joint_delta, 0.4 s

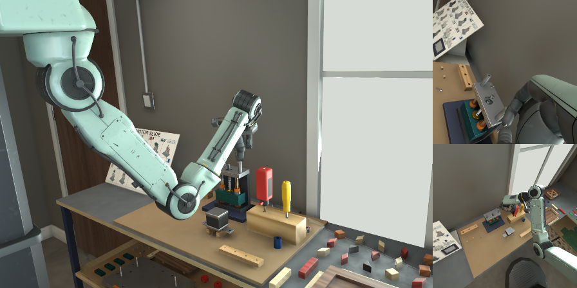R joints 6 29 108 34 -105 -34, 654 63 254, 6 7 -100, 69 72 9, 0, tips 22 43 128, 25 67 131, 8 53 80, -13 50 70. Torso joints 669. Base. Camera -233 -786 641, 66 71 -26, 72 -69 -6

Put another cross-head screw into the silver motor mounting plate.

R456597297524567397501t501503499i501497498m500500500r500500500 B500500500
